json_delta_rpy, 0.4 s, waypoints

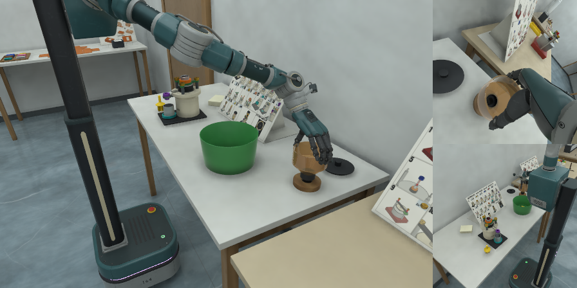R 546 -606 865, -2 0 -100, 18 -98 0, 96, tips 16 -16 121, 21 110 122, 4 105 125, -13 101 121, -28 98 106. Base. Camera -53 -1187 1333, 37 80 -48, 90 -44 -4

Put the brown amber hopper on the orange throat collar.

{"arm": {"position": {"x": -1.0, "y": 69.2, "z": 50.3}, "rotation": {"roll": -0.1, "pitch": 0.0, "yaw": 15.4}, "grip": 0.97, "thumb": {"thumb_x": -0.8, "thumb_y": 21.0, "thumb_z": 4.2}, "index": {"index_x": -0.9, "index_y": -15.0, "index_z": 5.2}, "middle": {"middle_x": 0.3, "middle_y": -8.1, "middle_z": 0.7}, "ring": {"ring_x": 0.2, "ring_y": -3.1, "ring_z": 0.4}, "little": {"little_x": -0.2, "little_y": 1.3, "little_z": -0.6}}, "base": {"forward": -0.1, "left": 0.0, "turn_left": 0.0}}
